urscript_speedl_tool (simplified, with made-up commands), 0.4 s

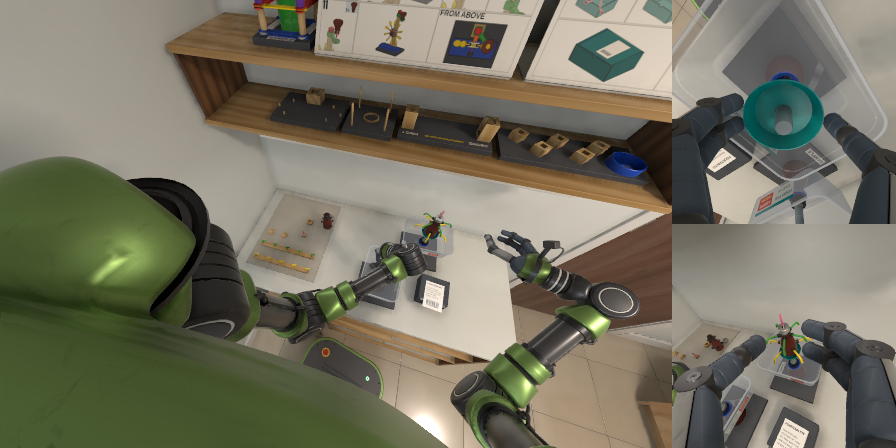R 466 564 323, -19 34 92, 98 12 16, 32, tips 0 -25 145, 12 24 147, -12 24 147. L 188 825 336, 0 100 -1, -43 1 90, 73, tips 0 46 145, 12 -44 146, -12 -44 147. Base. Camera 1019, 0 83 55, 100 0 0

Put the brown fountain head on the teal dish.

right: speedl(in_tool([0.000, 0.000, 0.000, 0.00, 0.00, 0.00]), a=5)
right: rq_move(189)
right: set_thumb([0.000, 0.000, 0.000])
right: set_index([0.000, 0.000, 0.000])
right: set_middle([0.000, 0.000, 0.000])
left: speedl(in_tool([0.002, 0.000, -0.043, 0.02, 0.01, 0.00]), a=5)
left: rq_move(106)
left: set_thumb([0.000, 0.000, 0.000])
left: set_index([0.000, 0.000, 0.000])
left: set_middle([0.000, 0.000, 0.000])
set_base([0.000, 0.000, 0.000])
